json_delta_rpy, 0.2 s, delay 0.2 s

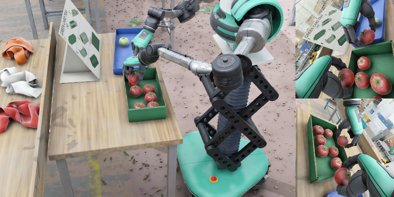R 427 -57 104, 10 -1 -99, 70 71 7, 44, tips 15 17 124, 24 76 125, 6 76 125, -10 43 56, -22 42 51. L 486 84 104, 17 1 -99, -59 80 -10, 41, tips 15 -18 124, 24 -74 125, 7 -74 125, -10 -43 56, -22 -42 51. Base. Camera 618 1382 1003, -11 -78 -61, -99 16 -2

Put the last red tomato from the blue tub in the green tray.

{"right": {"position": {"x": -2.1, "y": 16.1, "z": -0.3}, "grip": 0.30}, "left": {"position": {"x": -1.1, "y": 12.3, "z": -0.7}, "rotation": {"roll": 0.2, "pitch": 0.2, "yaw": 0.5}, "grip": 0.28}}
